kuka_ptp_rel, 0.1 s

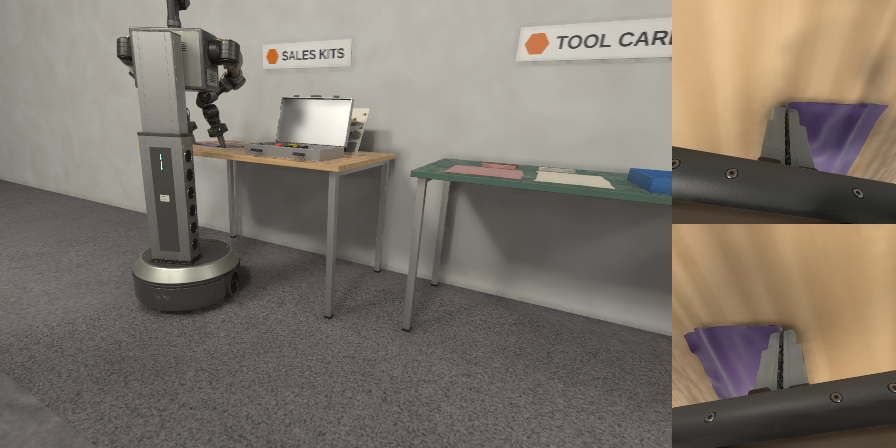R joints 80 -13 -133 116 -80 -33 166, 351 -95 818, 32 -19 -93, -80 47 -37, 2. L joints 81 29 -123 106 -37 -32 36, 501 167 817, 32 -18 -93, 80 -47 37, 2. Torso joints 804. Base. Camera -1816 -971 1007, 96 8 -28, 9 -100 4

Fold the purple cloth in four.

R: PTP_REL {A1 0.00, A2 0.10, A3 0.02, A4 -0.06, A5 0.10, A6 -0.03, A7 -0.18}
R: GRIP(5.1)
L: PTP_REL {A1 0.01, A2 -0.14, A3 0.02, A4 -0.13, A5 -0.12, A6 0.10, A7 0.11}
L: GRIP(0.0)
